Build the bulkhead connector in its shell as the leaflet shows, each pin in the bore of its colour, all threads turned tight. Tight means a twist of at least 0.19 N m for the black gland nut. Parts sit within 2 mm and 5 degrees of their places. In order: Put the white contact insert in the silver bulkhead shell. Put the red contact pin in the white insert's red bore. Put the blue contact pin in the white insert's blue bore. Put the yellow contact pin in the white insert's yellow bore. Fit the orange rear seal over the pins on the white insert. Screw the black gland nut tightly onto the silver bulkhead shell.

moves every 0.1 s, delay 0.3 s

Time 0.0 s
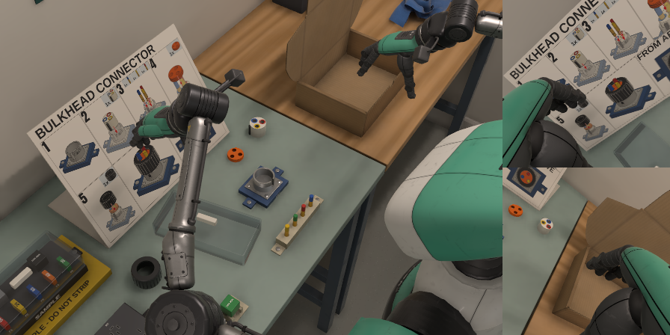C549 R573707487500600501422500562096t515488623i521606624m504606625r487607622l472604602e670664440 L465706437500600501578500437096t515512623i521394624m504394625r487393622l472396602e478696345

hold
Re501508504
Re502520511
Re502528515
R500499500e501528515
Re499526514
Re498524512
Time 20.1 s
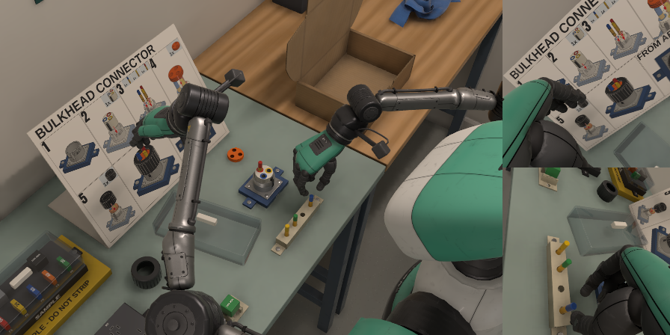C549 R534748448501600499408500460010t515530624i515565625m506544574r490540566l479540559e638709471 L465706437500600501578500437096t515512623i521394624m504394625r487393622l472396602e478696345

R499505500500499500500
R499510499t500501500
R500513499t500504500i500497500
R500513500501500501500
R500508500t500503500i500497500
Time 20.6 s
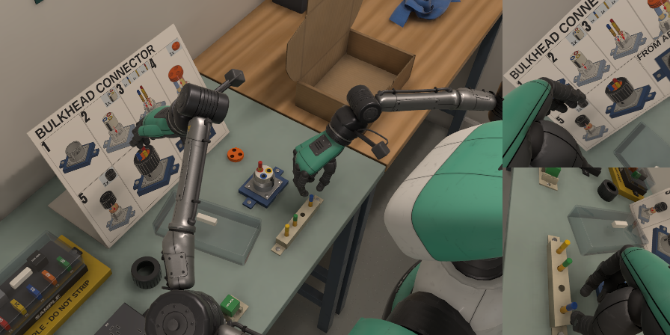C549 R534749448501600499409500459010t515530624i515565625m506544574r490540566l479539559e638710471 L465706437500600501578500437096t515512623i521394624m504394625r487393622l472396602e478696345

Rt500503500i500497500
Rt500503500i500497500
Rt500503500i500497500
Rt500503500i500496500
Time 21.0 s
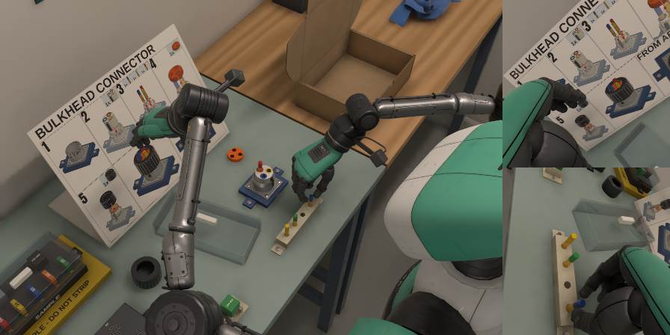C549 R534754448500600500409500459005t515533624i515562625m506544574r490540566l479539559e638711471 L465706437500600501578500437096t515512623i521394624m504394625r487393622l472396602e478696345

Rt500503500
R500499500t500501499i500498499
R500492500t501506498i501494498m500500498r500500498l500500499
R500482500t501511496i502490496m500500497r500500497l501500497
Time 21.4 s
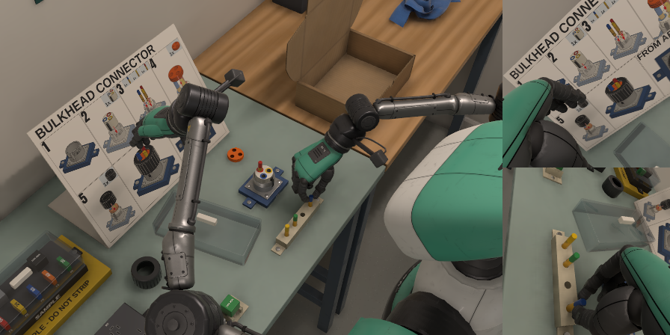C549 R534754448500600500409500459000t515536624i516558626m506544574r490540566l479539559e638711471 L465706437500600501578500437096t515512623i521394624m504394625r487393622l472396602e478696345

R499469501t501512496i502490496m500500497r500500497
R496460502500501500500i502489496m500500497r500500497l501501497
R483463508500505500500m500500497r500500497
R467471516500509500500m500500497r500500497l500500498
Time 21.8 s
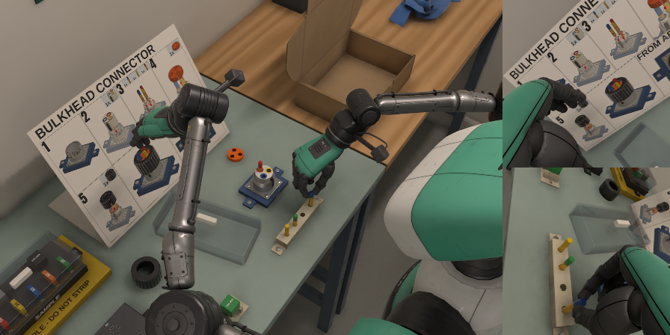C549 R534749448500600500409500459000t515537624i516557625m506544572r490540564l479539557e638710471 L465706437500600501578500437096t515512623i521394624m504394625r487393622l472396602e478696345

R457479521500511500500m500500497r500500497l500500498e455506507
R454484523500512500500
R459494521500511500500m500500497r500501497l500501498
R467505516500509500500
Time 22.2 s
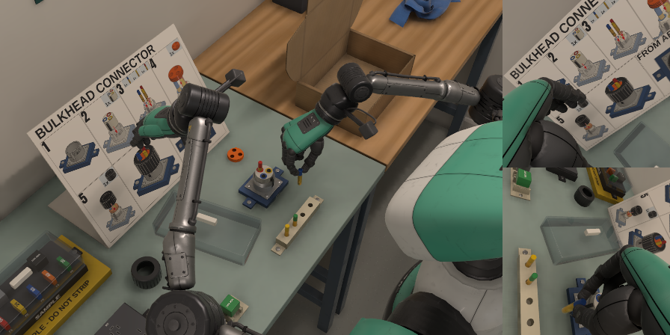C549 R525735452500600500406499467000t515537624i516557625m506544568r490540560l479540555e629711473 L465706437500600501578500437096t515512623i521394624m504394625r487393622l472396602e478696345

R480513510501506500500m500500497l500501498
R492517504r499501499
R499513501
hold
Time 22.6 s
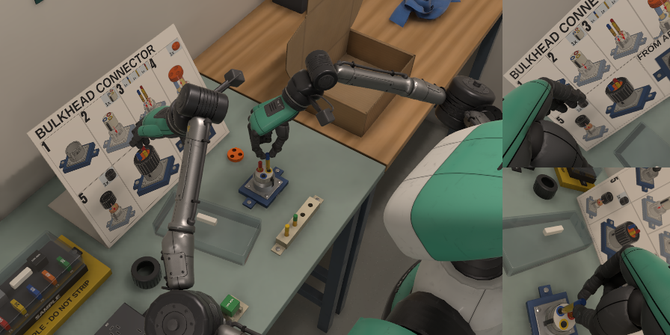C549 R509734460501600499402500481000t515538624i516557625m507544565r490541557l479541552e612712474 L465706437500600501578500437096t515512623i521394624m504394625r487393622l472396602e478696345

Rt502511496m500501499r500502499
hold
hold
R500502500
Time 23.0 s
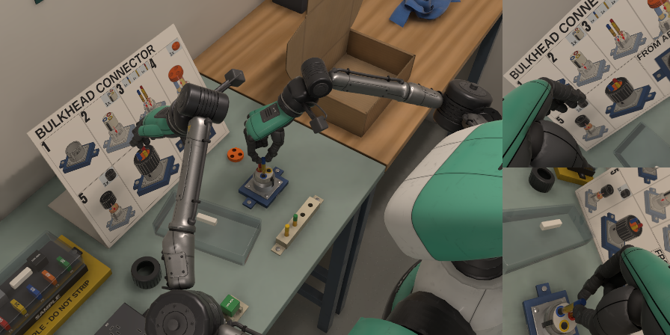C549 R508738461500600500402500482000t515538624i516557625m507544563r490542557l478541551e611714474 L465706437500600501578500437096t515512623i521394624m504394625r487393622l472396602e478696345

R500504500
R500506499
R500506499
R500506500
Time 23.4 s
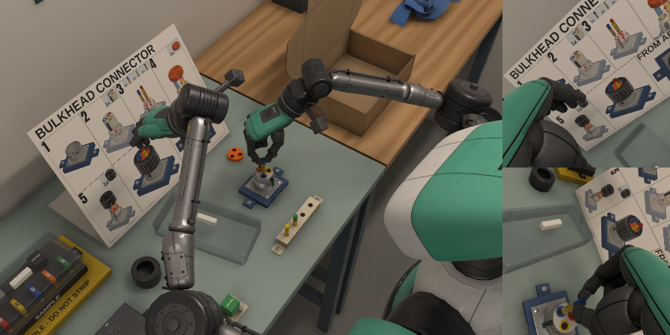C549 R508739461500600500402500482000t516538623i516557625m507545563r490543556l478541551e611714474 L465706437500600501578500437096t515512623i521394624m504394625r487393622l472396602e478696345

R500505500
R500505500
R500505500
R501506500
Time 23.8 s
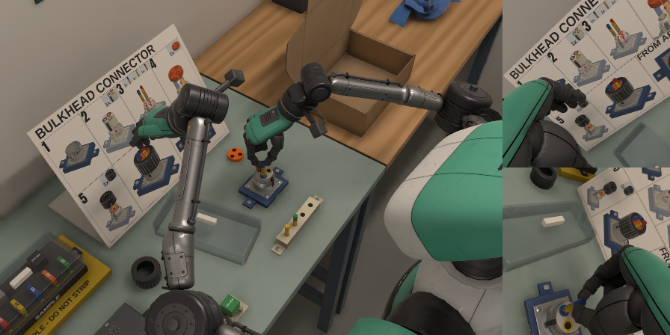C549 R508742461500600500402500482000t516538623i516557625m507545563r490543556l478541551e612715473 L465706437500600501578500437096t515512623i521394624m504394625r487393622l472396602e478696345

R501506500
R501505500
R500505500
R500505500
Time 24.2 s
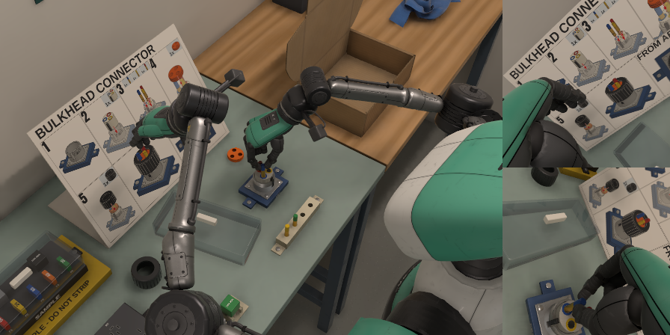C549 R508744461500600500402500482000t516538623i516557625m507545563r490543556l478541551e612716473 L465706437500600501578500437096t515512623i521394624m504394625r487393622l472396602e478696345

R500506500
R501505500
R501503499
hold
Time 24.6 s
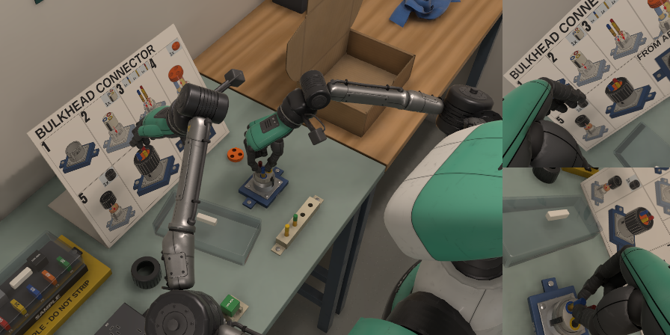C549 R508747461500600500402500482000t516538623i516557625m507545563r490543556l478541551e613717473 L465706437500600501578500437096t515512623i521394624m504394625r487393622l472396602e478696345

R500502500
hold
Rt501509497i501491497
Rt500504499i500496499
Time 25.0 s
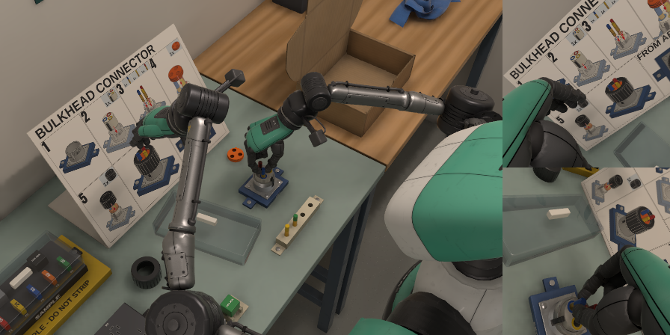C549 R508747461500600500402500482000t516538623i516557625m507545563r490543556l478541551e613717473 L465706437500600501578500437096t515512623i521394624m504394625r487393622l472396602e478696345

R500501499t500499500i500501500
Rt500499500
R500500500t500498500i500502500
R500494500t500498500i500502500
R501486499t501497500i500503500
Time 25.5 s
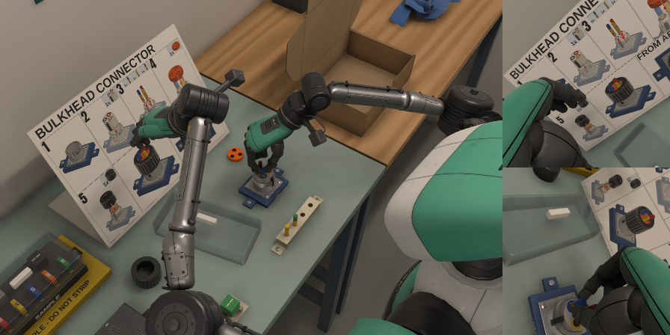C549 R508747461500600500402500482000t515537624i516558625m507545563r490543556l478541551e613717473 L465706437500600501578500437096t515512623i521394624m504394625r487393622l472396602e478696345

R504480491500499501500t500496500m500499503r500498502l500499502
R507478481500497501500t500496500i499503500m500500504r500497504l500499503
R512487469500495500500m500499508r500498506l501498504
R515499459500494499500i499502500l501499505e506499500
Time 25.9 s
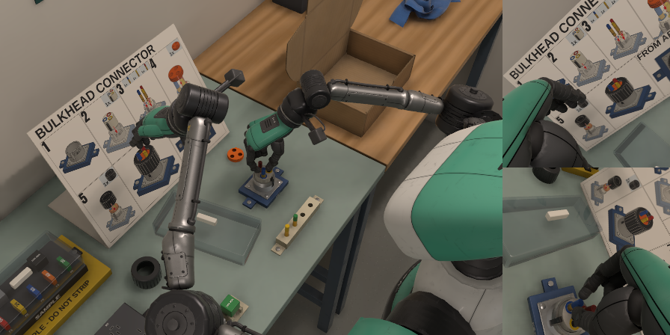C549 R508745461500600500402500482004t516534624i516560625m507545563r490543556l478541551e613717473 L465706437500600501578500437096t515512623i521394624m504394625r487393622l472396602e478696345

R517507454500493499500m500501504e508500500
R518508454499493500500t500499501m500500502r500500502l500500503
R516510458499494500500m499500502r500500502
R514512464499495500500m499499503r500500502l500500502
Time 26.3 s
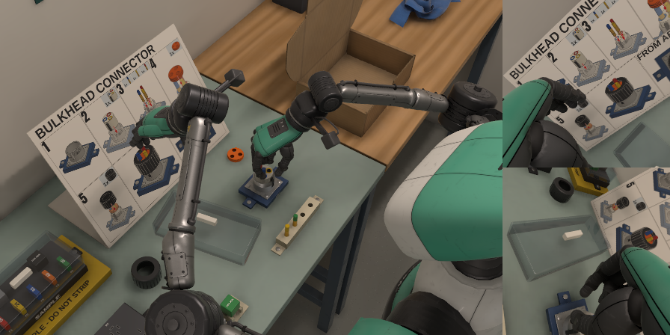C549 R512740449500600500403500476008t515531624i515564625m507544570r490540562l479539556e614715473 L465706437500600501578500437096t515512623i521394624m504394625r487393622l472396602e478696345

R509514476500496500500r500500502
R505515488m500500501
R501511495
hold
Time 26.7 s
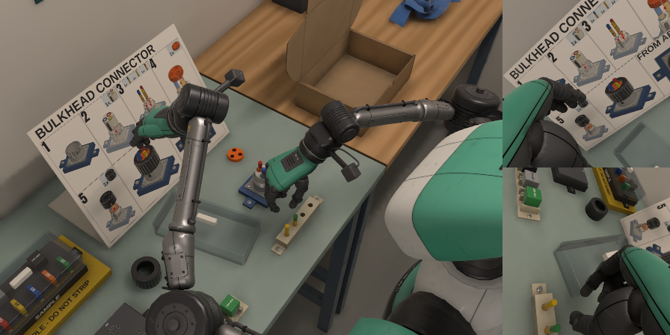C549 R519744431500600500405499468010t515529625i515565625m506544573r490540564l478539559e617717473 L465706437500600501578500437096t515512623i521394624m504394625r487393622l472396602e478696345

R500500500
hold
hold
R500504500
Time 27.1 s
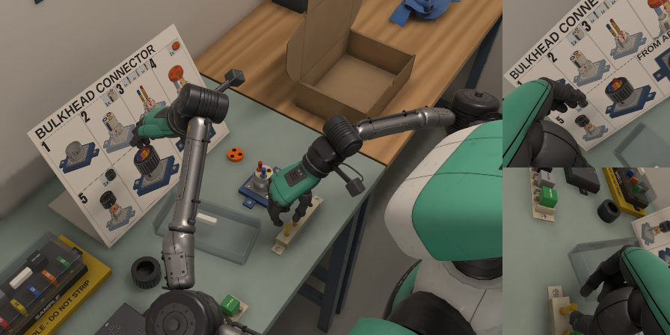C549 R520749428500600500406499466010t515529625i515565625m506543574r490540566l478539560e617719472 L465706437500600501578500437096t515512623i521394624m504394625r487393622l472396602e478696345

R500510500500500499500t500503500
R500513501t500506500i500496501
R500513501
R501509500t500505500i501494500
Rt500505500i501492500
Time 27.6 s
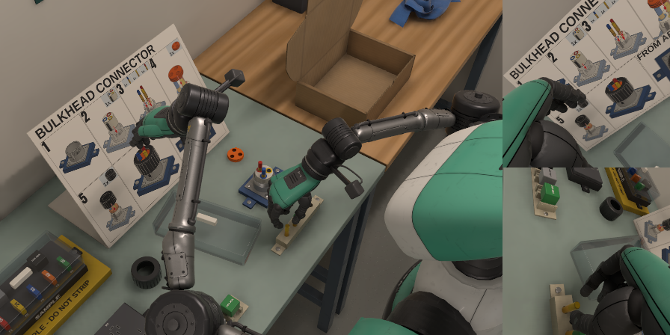C549 R520751428500600500406500466008t515531625i515565625m506543574r490540566l478539560e617719472 L465706437500600501578500437096t515512623i521394624m504394625r487393622l472396602e478696345

Rt500505500i501493500
Rt500502499i501496499
Rt500507497i501493496m500500499r500500499l501500499
Rt501513495i502488495m500500497r500500497l501500497
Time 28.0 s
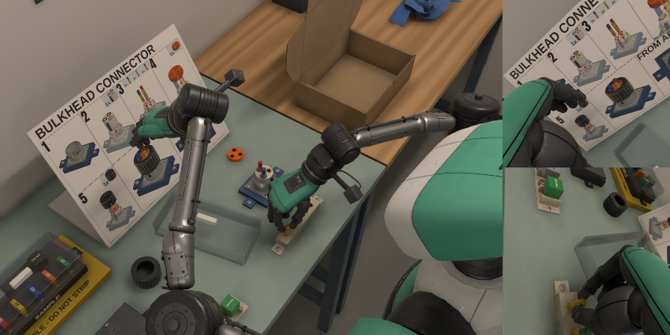C549 R520754428500600500406500466000t515537625i516558627m506544574r490540566l478539560e618721471 L465706437500600501578500437096t515512623i521394624m504394625r487393622l472396602e478696345

R500499500t502514495i502487495
R500492500m500500497r500500497l501500497
R500481500m500500497r500500497
R500468502500502500500m500500497l501500498
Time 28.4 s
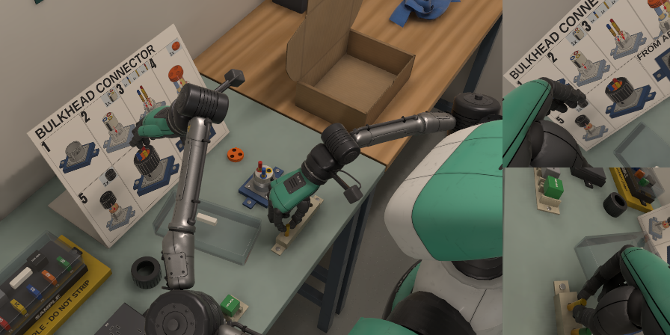C549 R520754428500600500406500466000t515538624i516557626m506544572r490540564l479539558e618721471 L465706437500600501578500437096t515512623i521394624m504394625r487393622l472396602e478696345

R499458505500506500500m500500497r500500497l500500498
R499463514500516500500
R499474523500527499500m500500497r500501497l500500498
R499484530500534499500
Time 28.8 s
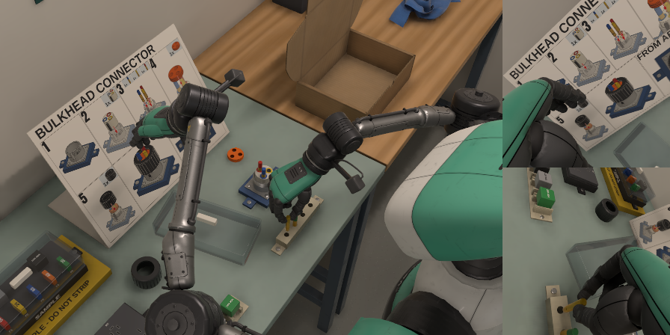C549 R520745429500600500405500468000t515538624i516557626m506544569r490540561l479539555e617718472 L465706437500600501578500437096t515512623i521394624m504394625r487393622l472396602e478696345

R497488532500536500500m500500497l500501498
R494490534500536500500e492492502
R490490537501536499500m500501498r499501499l500501499
R487491539501536499500
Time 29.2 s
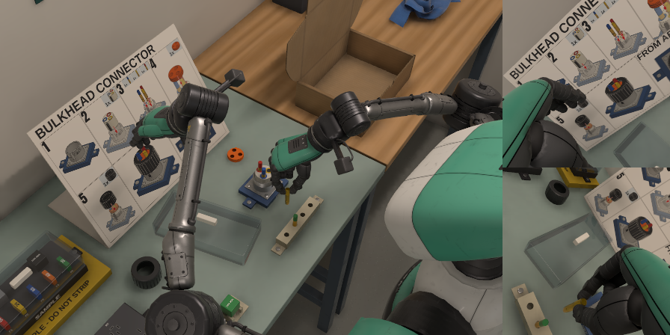C549 R520734439501600499400501507000t515538624i516557626m506544565r490541557l479539553e616714474 L465706437500600501578500437096t515512623i521394624m504394625r487393622l472396602e478696345

R485493540501535500500
R486502536501531500500t503512496r500502499l500501499
R488513530501525499500
R493520518501515499500
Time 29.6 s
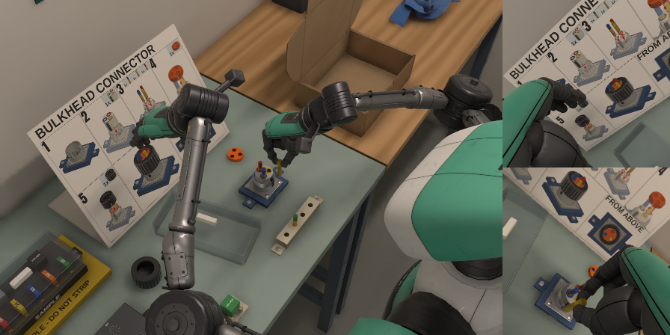C549 R516730455500600499417501556000t515538624i516557626m506545563r490542557l478541552e611711474 L465706437500600501578500437096t515512623i521394624m504394625r487393622l472396602e478696345

R497521506
R500515500
R500506499500500500500
hold
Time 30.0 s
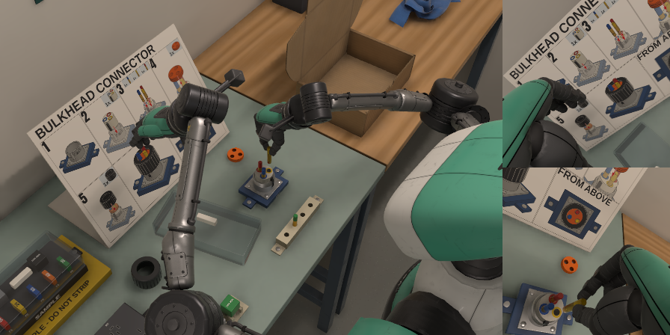C549 R511736465501600499438501578000t515538624i516557626m506545563r490543556l478542551e604713473 L465706437500600501578500437096t515512623i521394624m504394625r487393622l472396602e478696345

hold
hold
R501502500
R501504499
R500505499
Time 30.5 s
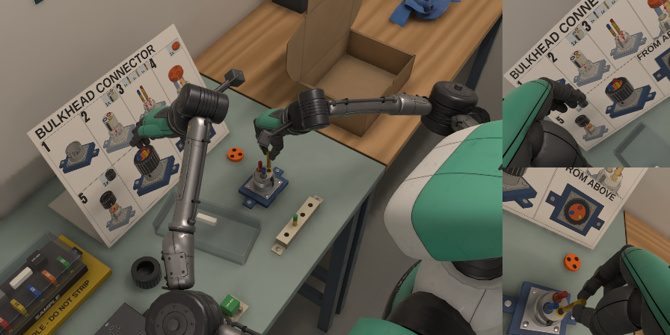C549 R511739465501600499438501579000t515538624i516557626m506545563r490543556l478542551e604714473 L465706437500600501578500437096t515512623i521394624m504394625r487393622l472396602e478696345

R500505499
R500506500
R500506500
R500505500
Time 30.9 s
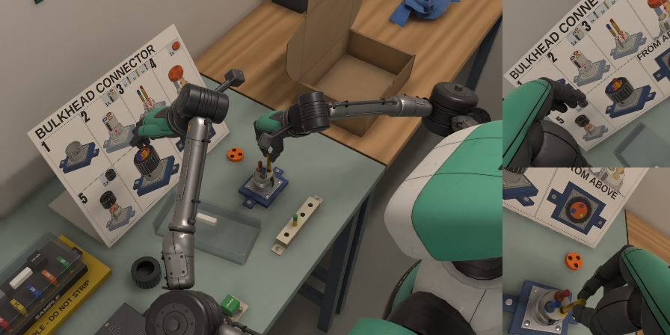C549 R511740465501600499438501579000t515538624i516557626m506545563r490543556l478542551e605715473 L465706437500600501578500437096t515512623i521394624m504394625r487393622l472396602e478696345

R500505500
R501506500
R501506500
R501505499
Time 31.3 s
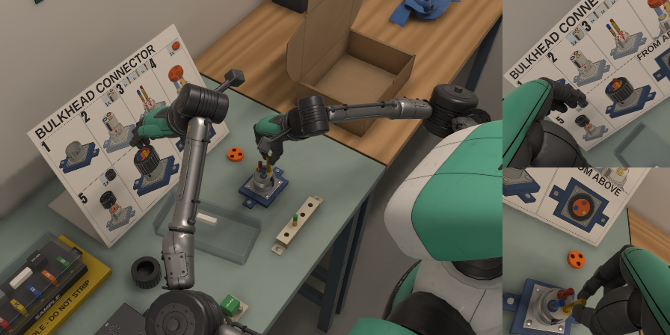C549 R511743465501600499438501578000t516538624i516557626m506545563r490543556l478542551e605716473 L465706437500600501578500437096t515512623i521394624m504394625r487393622l472396602e478696345

R500505499
R500506500
R500506500e504499501
R500505500
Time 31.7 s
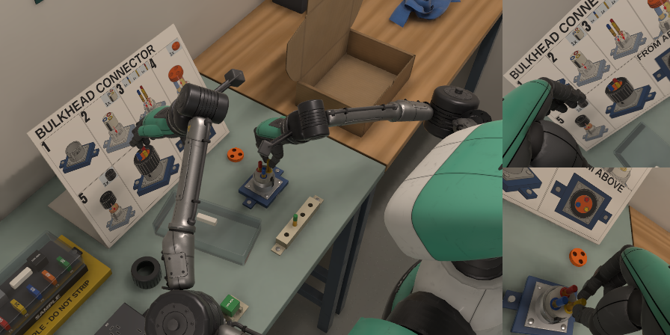C549 R512745465501600499438501578000t516538624i516557626m506545563r490543556l478542551e606717472 L465706437500600501578500437096t515512623i521394624m504394625r487393622l472396602e478696345

R500503500
hold
R501502500500500500500
hold
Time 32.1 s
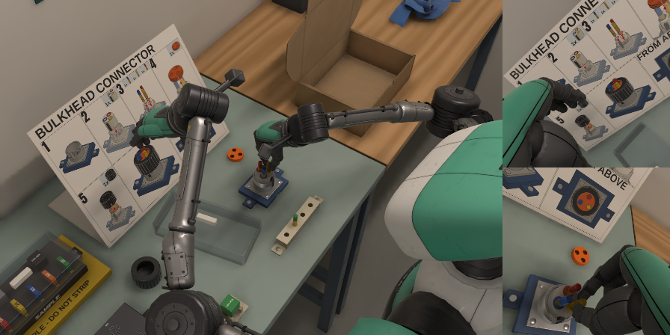C549 R512747465501600499438501578000t516538624i516557626m506545563r490543556l478542551e606717472 L465706437500600501578500437096t515512623i521394624m504394625r487393622l472396602e478696345

Rt502511496i501489496
R500502500t501504499i501496499
R500501500t500499500i501500500
Rt500499500i500501500
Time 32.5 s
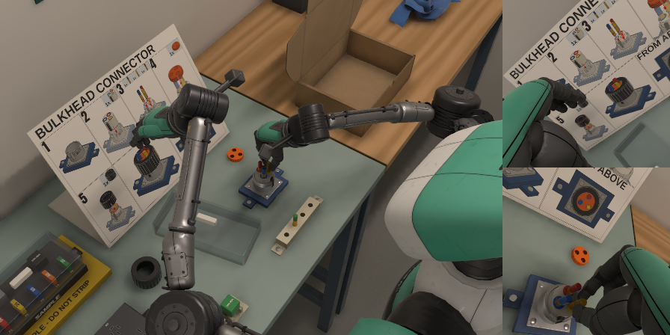C549 R512747465500600499438501578000t516538624i516557626m506545563r490543556l478542551e607717472 L465706437500600501578500437096t515512623i521394624m504394625r487393622l472396602e478696345

R500500500t500499500i499502500
R500493500t500498500i499502500
R500483500t500499500i500501500
R495475506500494500500t500494500i499506500m500500502r500499502l500499501
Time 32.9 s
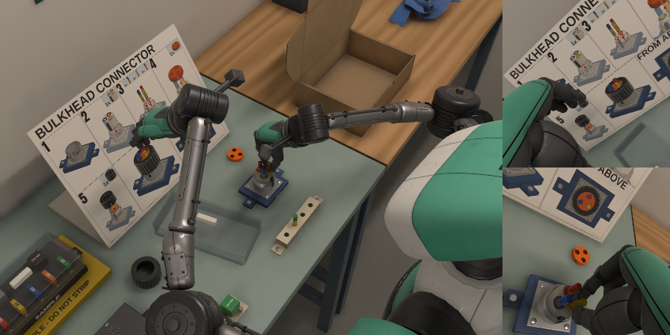C549 R512747465500600499438501578001t515536624i516558626m506545563r490543556l478542551e607717472 L465706437500600501578500437096t515512623i521394624m504394625r487393622l472396602e478696345

R488473514500486501500t500489500i499511500m500501504r500496504l501498505
R480487524500477501500t500484500i499516500m500500505r500499505l500499504
R473505531500469501500t500484500i500515500m500498507r500499503
R471519534500465501500r500501504l501499504
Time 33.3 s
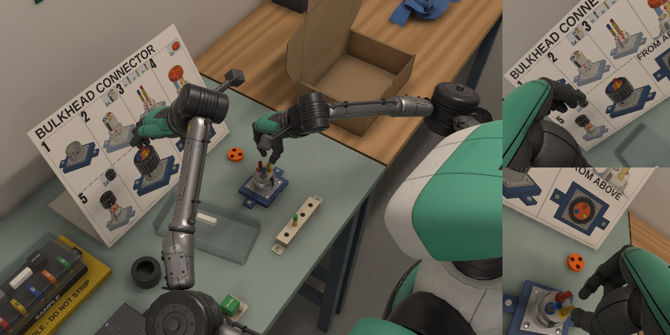C549 R510740467501600499434501575007t515532624i515562626m506545564r490542557l478541551e606715473 L465706437500600501578500437096t515512623i521394624m504394625r487393622l472396602e478696345

R472525533500465501500t500495500m500499505l501499504
R476530529501469502500r500501503l501499504
R481533524501474502500r500500502
R488530515500482501500l500500501
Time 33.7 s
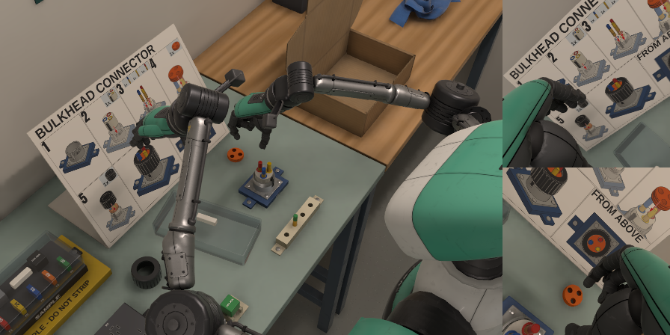C549 R499743479501600499408501539032t515515624i515579626m506543572r490541562l478539557e605714473 L465706437500600501578500437096t515512623i521394624m504394625r487393622l472396602e478696345

R494524507500491501500r500499501e494505497
R498515502r500499501
hold
hold
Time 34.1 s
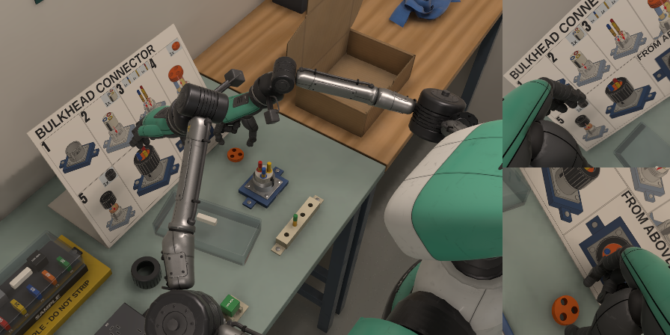C549 R492755488500600499400500507033t515514625i515580626m506543574r490541565l479539560e598717471 L465706437500600501578500437096t515512623i521394624m504394625r487393622l472396602e478696345

hold
hold
hold
R501507500
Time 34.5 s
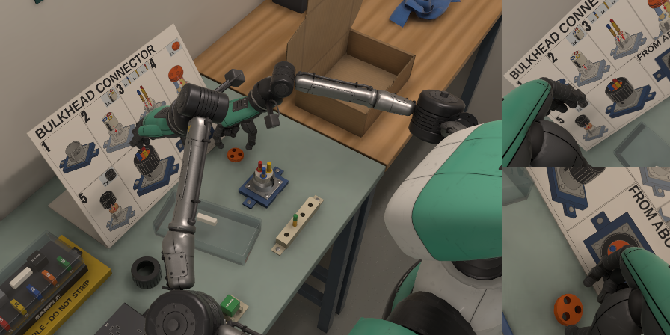C549 R492758488500600500400500506033t515514625i515580626m506543574r490540566l478539560e598718471 L465706437500600501578500437096t515512623i521394624m504394625r487393622l472396602e478696345

R501513499t500503500i500497500
R502516499t500505500i500495500
R501514499500499500500t500505500i500495500
R501509500t500505500i500494500
Rt500504500i500494500
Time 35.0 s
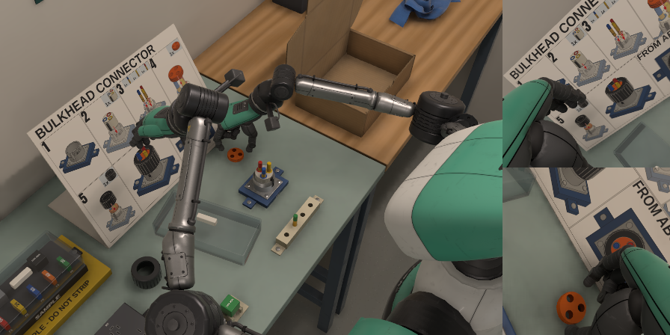C549 R492761488500600500400500506032t515514625i515579626m506543574r490540566l478539560e598719470 L465706437500600501578500437096t515512623i521394624m504394625r487393622l472396602e478696345

Rt500504500i500493500
Rt500505500i500496500
Rt500505499i501493498
Rt500511498i501487497m500500497r500500497l501500498
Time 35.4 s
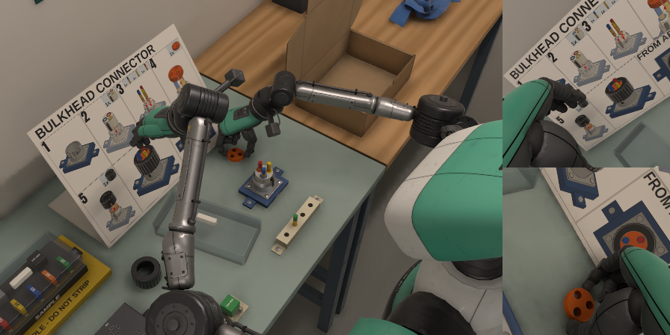C549 R493764488500600500400500505023t515520625i515573626m506543574r490540566l478539560e598720470 L465706437500600501578500437096t515512623i521394624m504394625r487393622l472396602e478696345

R501500500t501516496i502482495
R500492500i502484496m500500497r500500497l501501497
R500482499t501517496i502483496m500500497r500500497
R503469495500497500500m500500497r500500497l501500497
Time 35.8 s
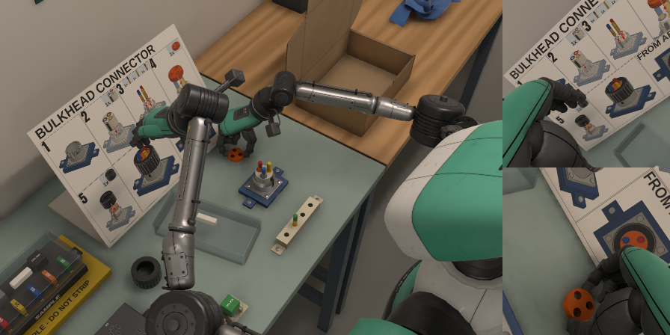C549 R493764488500600500400500505021t515522625i515570625m506543572r490540564l479539559e599720470 L465706437500600501578500437096t515512623i521394624m504394625r487393622l472396602e478696345

R507461490500492500500m500500497r500500497l500500498
R511461484500487500500
R514468478500484500500m500500497r500501497l500500498
R516474475500482500500
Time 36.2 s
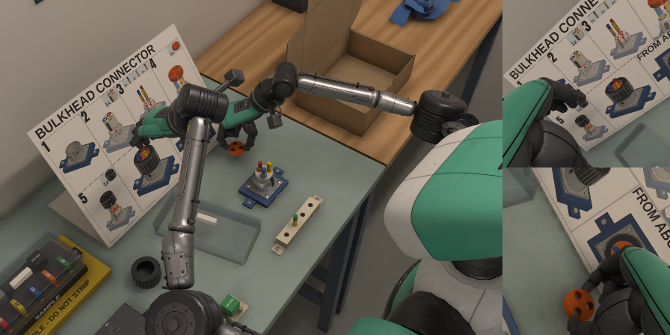C549 R493756486500600500400500502019t515523624i515570625m507544569r490540561l479539555e599718471 L465706437500600501578500437096t515512623i521394624m504394625r487393622l472396602e478696345

R517478475500481500500m500500497l500501498e509492504
R518481474499481499500m500501498r499501498
R519484473499481499500
R518490474499483500500m500501499r500501499l500501499
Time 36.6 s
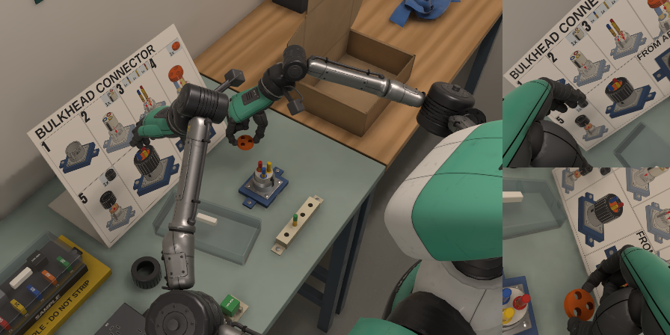C549 R499743477499600500402500479019t515523624i514570625m507544565r490541558l479539553e602715472 L465706437500600501578500437096t515512623i521394624m504394625r487393622l472396602e478696345

R516498478500485500500
R511507485500490499500
R506513492499494499500
R502510496
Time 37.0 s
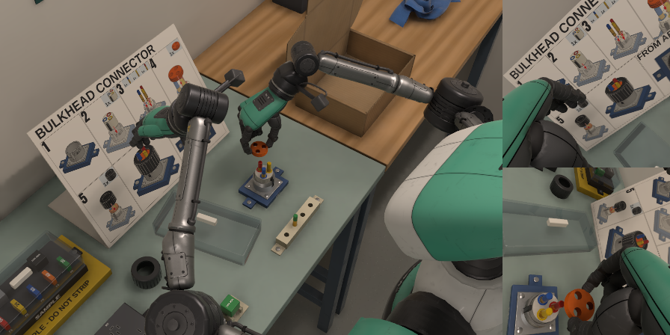C549 R507737467499600500411500455020t515523624i514570625m507545563r490542556l478541552e606713474 L465706437500600501578500437096t515512623i521394624m504394625r487393622l472396602e478696345

hold
R500500500
hold
hold
